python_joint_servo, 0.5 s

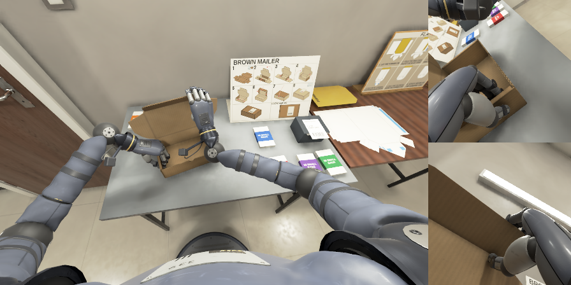R joints 37 19 -69 92 -87 -55 114, 612 28 245, 96 26 -11, 11 3 99, 32, tips 15 25 124, 21 73 125, 4 72 125, -13 69 122, -28 71 109. L joints 25 39 -29 96 85 -81 -54, 451 170 54, -13 -11 -98, -11 99 -10, 3, tips 17 -36 124, 21 -55 126, 4 -53 125, -12 -50 121, -27 -49 109. Torso joints 726. Base. Head -6 54. Camera 122 -8 628, 59 -6 -81, -11 -99 0
right.servo_j([0.653, 0.325, -1.211, 1.603, -1.521, -0.964, 1.997])
right.gripper.move(0.032)
right.move_thumb(0.015, 0.025, 0.124)
right.move_index(0.021, 0.073, 0.125)
right.move_middle(0.004, 0.072, 0.125)
right.move_ring(-0.013, 0.069, 0.122)
right.move_little(-0.028, 0.071, 0.109)
left.servo_j([0.441, 0.673, -0.512, 1.672, 1.482, -1.422, -0.948])
left.gripper.move(0.003)
left.move_thumb(0.017, -0.036, 0.124)
left.move_index(0.021, -0.055, 0.126)
left.move_middle(0.004, -0.053, 0.125)
left.move_ring(-0.012, -0.050, 0.121)
left.move_little(-0.027, -0.049, 0.109)
torso.move(0.726)
base.move(0.000, 0.000, 0.000)
head.move(-0.106, 0.941)

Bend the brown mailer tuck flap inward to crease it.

right.servo_j([0.620, 0.344, -1.251, 1.567, -1.647, -1.040, 2.104])
right.gripper.move(0.038)
right.move_thumb(0.015, 0.020, 0.125)
right.move_index(0.021, 0.074, 0.126)
right.move_middle(0.004, 0.073, 0.126)
right.move_ring(-0.013, 0.074, 0.122)
right.move_little(-0.027, 0.077, 0.109)
left.servo_j([0.442, 0.672, -0.513, 1.671, 1.481, -1.422, -0.949])
left.gripper.move(0.000)
left.move_thumb(0.016, -0.072, 0.106)
left.move_index(0.019, -0.030, 0.114)
left.move_middle(0.005, -0.045, 0.121)
left.move_ring(-0.011, -0.044, 0.118)
left.move_little(-0.027, -0.049, 0.108)
base.move(0.000, 0.000, 0.001)
head.move(-0.103, 0.940)
